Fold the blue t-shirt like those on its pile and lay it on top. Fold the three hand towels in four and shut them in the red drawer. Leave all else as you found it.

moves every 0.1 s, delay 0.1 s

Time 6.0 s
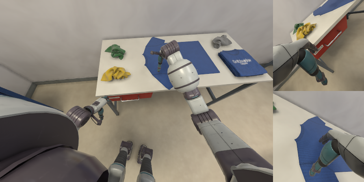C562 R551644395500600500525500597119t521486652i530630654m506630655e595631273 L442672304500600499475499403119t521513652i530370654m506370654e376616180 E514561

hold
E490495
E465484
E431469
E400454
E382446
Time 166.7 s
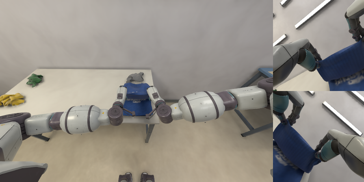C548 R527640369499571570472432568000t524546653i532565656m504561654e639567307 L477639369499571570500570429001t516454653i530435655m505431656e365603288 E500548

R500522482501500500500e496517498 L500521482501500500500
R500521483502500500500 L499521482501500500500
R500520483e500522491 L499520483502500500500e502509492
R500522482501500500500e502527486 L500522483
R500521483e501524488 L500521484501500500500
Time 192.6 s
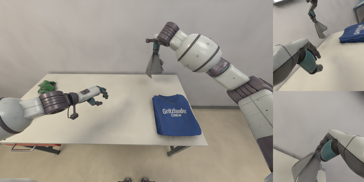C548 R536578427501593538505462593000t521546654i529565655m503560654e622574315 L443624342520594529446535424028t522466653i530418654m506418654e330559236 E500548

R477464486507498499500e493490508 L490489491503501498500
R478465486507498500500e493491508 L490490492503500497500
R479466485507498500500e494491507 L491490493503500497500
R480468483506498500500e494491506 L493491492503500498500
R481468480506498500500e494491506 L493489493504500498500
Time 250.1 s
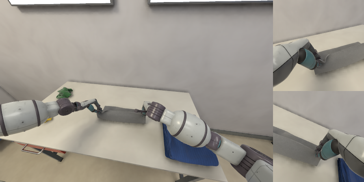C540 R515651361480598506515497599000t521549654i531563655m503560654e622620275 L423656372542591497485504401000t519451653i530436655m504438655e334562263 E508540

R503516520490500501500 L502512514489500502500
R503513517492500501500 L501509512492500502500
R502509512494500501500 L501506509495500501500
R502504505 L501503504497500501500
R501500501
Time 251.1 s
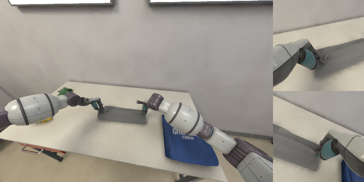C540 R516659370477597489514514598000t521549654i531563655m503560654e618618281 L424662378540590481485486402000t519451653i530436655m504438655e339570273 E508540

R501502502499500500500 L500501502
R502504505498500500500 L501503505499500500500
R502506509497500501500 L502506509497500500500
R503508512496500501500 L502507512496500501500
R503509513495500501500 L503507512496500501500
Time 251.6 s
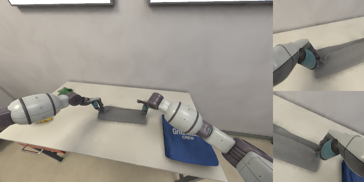C540 R516660372477596487514517598000t521549654i531563655m503560654e617618282 L425663380540589479485484402000t519451653i530436655m504438655e340572275 E508540

R503508513495500501500 L503506512496500501500
R503508512496500500500 L503506511496500501500
R503509512496500500500 L502506512497500501500
R502509512496501501500 L502506512497500501500
R503508513496501501500e494496509 L502506512497500501500
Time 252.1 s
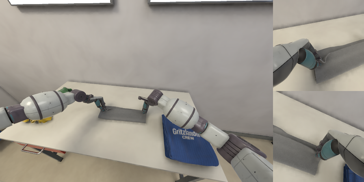C540 R518665378476595478514525596000t521549654i531563655m503560654e613618286 L426666386539588473485476404000t519451653i530436655m504438655e345577282 E508540

R503508513495500501500 L502506512497500501500
R503508512495500500500 L502506511496500501500
R502507509497500500500 L502505508497500501500
R501505507498500500500 L501503506498500501500
L500501503
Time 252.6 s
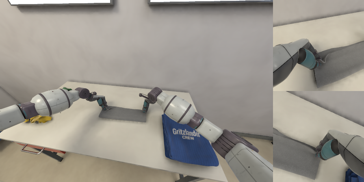C540 R519669384475592471514533593000t521549654i531563655m503560654e609616290 L427670391538586467486470406000t519451653i530437655m504438655e350581288 E508540

hold
hold
R500500500
hold
R500500501t505537483i497475488m503491494 Lt507466484i498525488m502510493
R501499501501500500500t503520491i499492496m502500497 L500499501501500499500t505481492i499511495m502500497
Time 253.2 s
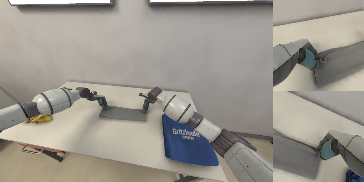C540 R519670385475592470514534593000t521549654i531563655m503560654e608616291 L427670392537586466486469406000t518451653i530437655m504438655e351581289 E508540

R501499501t501497497i499509499m501514500 L499498502t503504499i500489501m501487500
R501499501501500500500t500485499i498517500m501516500 L499498501501500500500t503515500i499482499m501486499
R501499501502500500500t500483500i498520500m502518501 L499499501502500500500t503518501m501484500e499496500
R501499501i499512500m501512501 L500499501t501514501i500487499m500490500
R500499501501500500500t500495501i500503500m501506501 L500499502t500505500i500496500m500495500
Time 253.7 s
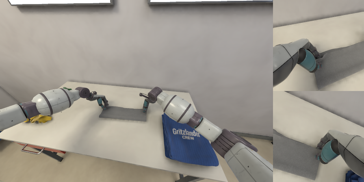C540 R520670386475593472514532594019t521538653i530579655m505577654e609616291 L427669393538587468486471405020t521462653i530422654m506422654e350581289 E508540

Rt500500501 L500501500501500500500t500499500
Ri501498500 Lt500499500m500501500
Rt500501500 Lt500499500i500501500
Rm500499500
hold
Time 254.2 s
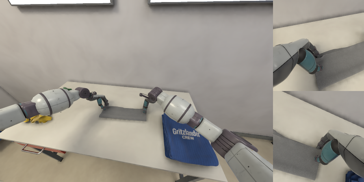C540 R520669386475593473514531594028t521534654i530582655m506583655e609616291 L427669393538587469486473405028t521466653i530418654m506418654e350580289 E508540

hold
R502495502503500499500 L499495504502500501500
R503489504506500498500 L496488507506500502500
R505482504509499496500 L493481507510501504500
R505478502510499495500 L491479505512502506500
R505476498509499494500 L490477501510501507500
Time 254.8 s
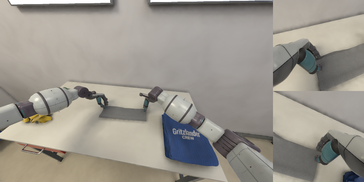C540 R521665387478596480515523596027t521534653i530582655m506582655e611615290 L425665396535591476486480403027t521466653i530418654m506418654e348578287 E508540

R505476493506499493500 L490477497508501508500
R504477487505499492500e510490502 L489478493507501509500
R503476482505500492500e511490501 L489478489507501509500
R503476476505500493500 L489478483506501509500
R502475472505499493500 L488478479506501508500
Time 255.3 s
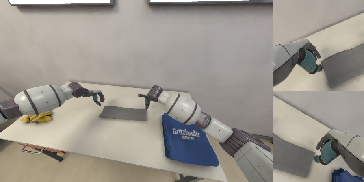C540 R524652383491599493516508598027t521534653i530582655m506582655e616611289 L419653394520598491486494401027t521466653i530418654m506418654e342570279 E508540

R501481473503499494500 L490484479505501507500
R501487479502500495500 L493489484503500505500
R500494489 L496495492
L498500498500500501500
hold
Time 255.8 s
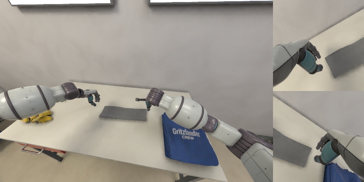C540 R525643372500600501515499599027t521534653i530582655m506582655e620609288 L413645386509600499486500401027t521466653i530418654m506418654e337564271 E508540

R500500501
R500499500500499500500 L501499500500501500500t500502500i500498500m500497500
R502498498 L501500500500504500500t500504500i500496500m500496500
R504498496501498500500 L501502501500507500500
R506497493501497500500 L502504501501512500500t500502500
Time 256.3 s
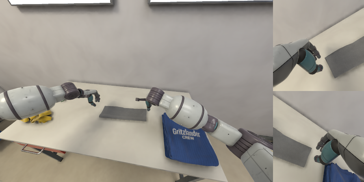C540 R526643372500600500515500599027t521534653i530582655m506582655e621609288 L414645385508600499483500401031t521468653i530416654m506416654e337564271 E508540

R507496491501496500500 L503504501501515501500
R508494491501496500500e515492492 L503504502501516501500
R509494491501496500500 L504504502501517501500
R510495492501496500500 L504505502501517501500
R510495491501496500500 L504506501501517501500e503500507
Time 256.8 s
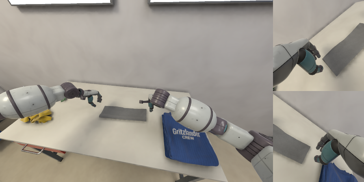C540 R529640367500600503508497600027t521534653i530582655m506582655e627606283 L415648386506600498457501410035t521470653i530414654m506414654e338564273 E508540

R510494491501496500500 L504507501501517500500
R510494491501496500500 L504506501501516500500
R510496491501496501500 L505508500501516501500
R511495492502495500500 L505507501501517501500
R511494492501495500500 L505507501501517501500
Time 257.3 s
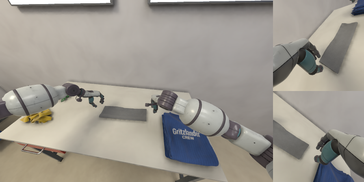C540 R535637363500600505500495600027t521534653i530582655m506582655e635603277 L418651387504600499431502428035t521470653i530414654m506414654e340566277 E508540

R512494492501496500500 L505507500501517501500
R512494491501496500500 L505508500501517501500
R512494491501496500500 L506508500501517501500
R512494492501496501500 L506508500501516501500
R512495492501495501500 L505508501501516501500
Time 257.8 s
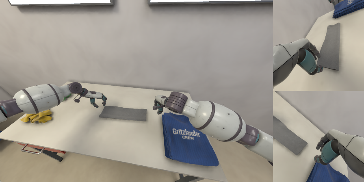C540 R541634358500600508492492599027t521534653i530582655m506582655e643599269 L421655387503600500411502454035t521470653i530414654m506414654e344572282 E508540

R512495491502494500500 L506509500500517501500
R513494491502494500500e517485482 L506509500500517500500e512508516
R514494492501494501500e517484482 L507509500499517500500
R515494492501494501500e517485480 L507510500499517500500
R515495491501494501500e516486479 L508512499499516500500
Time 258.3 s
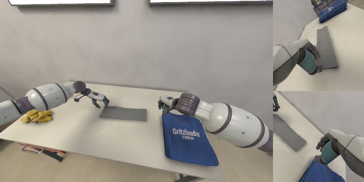C540 R548631354498599511481489598027t521534653i530582655m506582655e651592260 L424660387502600501401503484035t521470653i530414654m506414654e349577289 E508540

R515494492502495501500e515485479 L507510500500516500500
R513495494502496501500 L506508500500513500500
R509497495501497501500 L504507500500509501500
R504498498500498500500 L502503500500505501500
L501501500
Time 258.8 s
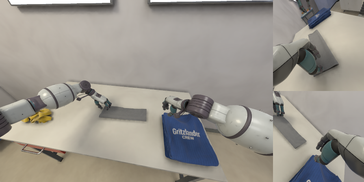C540 R555628350496599514473486595027t521534653i530582655m506582655e658585250 L427665386503600500401503510035t521470653i530414654m506414654e356582296 E508540

R500500500 L500500500
hold
L500500500
L501505499
L502511498
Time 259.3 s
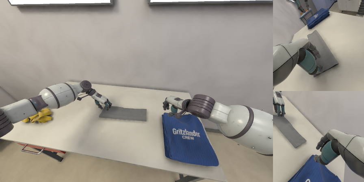C540 R555628350496599513472486595027t521534653i530582655m506582655e659585250 L427665386502600500401502511035t521470653i530414654m506414654e356582296 E508540

L502513498
L501513499
L500513500
L500512500
L500507500
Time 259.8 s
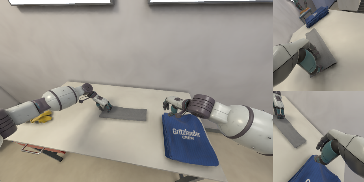C540 R555628350496599513472486595027t521534653i530582655m506582655e659585250 L428672386502600500401503511035t521470653i530414654m506414654e358585297 E508540

hold
Lm500500501
hold
L500502500t500498500i500501500
L502502500t500495500i500504500m500504500
L505502500m500505500
L506502499t500496500i500504500m500505500
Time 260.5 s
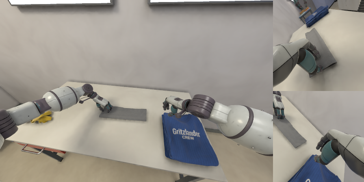C540 R555628350496599513472486595027t521534653i530582655m506582655e659585250 L428673386502600500401502511032t521468653i530416654m506416654e358586297 E508540

L506502499t500496500i500504500m500505500
L506502499t500496500m500504500
L506502499t500496500i500503500m500504500
L504502499t500496500i500503501m500504501
L502502500t500495500i500503501m500504501
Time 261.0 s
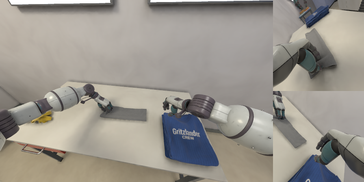C540 R555628350496599513472486595027t521534653i530582655m506582655e659585250 L431673385502600500401502511019t521463653i530423654m506425654e359586297 E508540

Lt500495500i500503500m500504500
Lt500495500i500505500m500505500
Lt500494500i500505500m500505500
Lt500494500i500505500m500505500
Lt500498499i500507499m500506499
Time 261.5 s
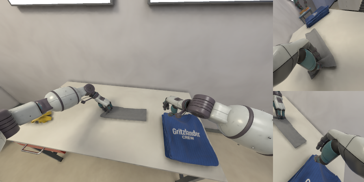C540 R555628350496599513472486595027t521534653i530582655m506582655e659585250 L432672386502600500401502511009t521459654i530428655m506430655e359586297 E508540

Li500507499m500507499
Lt501488497i500505498m500503498
Lt503473492i500512495m501506496
Lt505462486i499519491m501509494
Lt506461483i499521490m501512494
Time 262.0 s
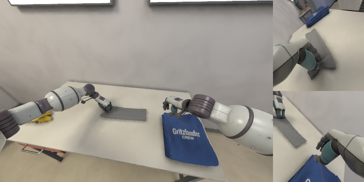C540 R555628350496599513472486595027t521534653i530582655m506582655e659585250 L432672386502600500401502511003t520456654i530433654m506434654e359586297 E508540

hold
Li501522490
L500500500
L501496499
L501491499e497493501
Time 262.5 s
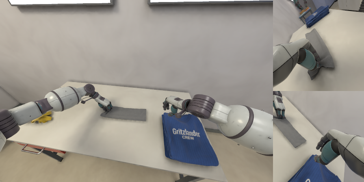C540 R555628350496599513472486595027t521534653i530582655m506582655e659585250 L432672385502600500401502511000t518454653i525433654m506434654e359586297 E508540

L503485499
L505482499
L506483499m501512494
L508484499500500501500
L509484499
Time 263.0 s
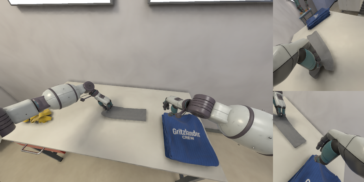C540 R555628350496599513472486595027t521534653i530582655m506582655e659585250 L434665385502600500401502511000t518454653i525433654m506434654e357583297 E508540

L511484499
L512485499500500501500
L512487499t508463483
L510491500
L505495500
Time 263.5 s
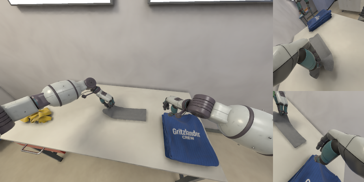C540 R555628350496599513472486595027t521534653i530582655m506582655e659585250 L440656384500600500401500511000t518454653i525434654m506434654e357580298 E508540

L502498500
hold
hold
R501500499 L504496499500500501500
R503500499500499500500 L509490499500500503500e502493505
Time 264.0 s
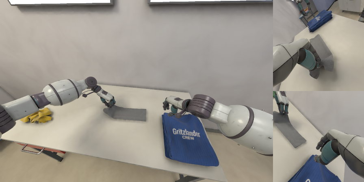C540 R555628349496599513472486595027t521534653i530582655m506582655e659585250 L441655384500600500401500511000t518454653i525434654m507434654e357580299 E508540

R506500498 L515484499500500504500e504490508
R507500497500498500500 L519481498501500505500
R507501497 L521483497501501506500
R508500497500498500500 L522483498500500506500
R507500498 L523485498500500505500
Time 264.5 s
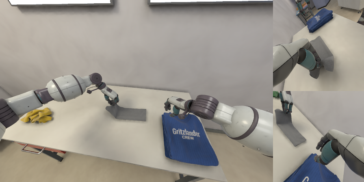C540 R558628349496599513470486594027t521534653i530582655m506582655e660583247 L450647384491600501401491512000t518454653i526434654m507434654e360577303 E508540

R507500498500498501500 L524489497500500505500
R507500497 L525491497501500506500
R507499497500499500500 L527491497501500506500
R507500497500498500500 L527492497501500506500e516495518
R508501497500498500500 L528494497501500506500e518495519
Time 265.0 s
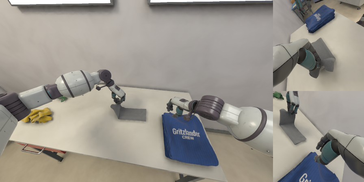C540 R562628347495599513467486593027t521534653i530582655m506582655e663580243 L463641382481598502403480511000t518454653i526434654m507435654e366575311 E508540

R508500498500498500500 L528496497501500506500e520498518
R507499498 L528498497500500506500e521499518
R507500497500499500500 L527501497500500506500e522500517
R507501497500498500500 L527505497501500506500e523502516
R507499497500498500500 L527507498501501506500e524502516
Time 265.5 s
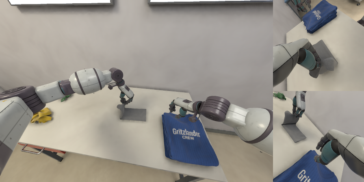C540 R566628345495599513464486592027t521534653i530582655m506582655e665577238 L477640380469595503405469511000t518454653i526434654m507435654e377574321 E508540

R507501497 L526511497501501506500e525504516
R507500498500498500500 L526514497501500506500e525505515
R507499498 L526514498501500506500e526504514
R507500497500498501500 L525514497501500506500
R508501497 L523514497501500506500
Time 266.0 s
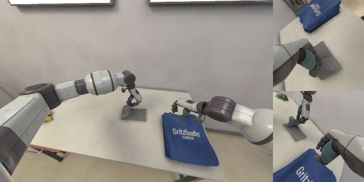C540 R569628344495599513461486591027t521534653i530582655m506582655e666573234 L491646379459591504410458511000t518454653i526434654m507435654e391576329 E508540

R508500497500499500500 L522515497501500505500
R507500497500498500500 L522517498501500505500
R507500497500498500500 L521518498501500505500
R507500498500498500500 L521519498501500505500
R507500498 L520519498501501505500
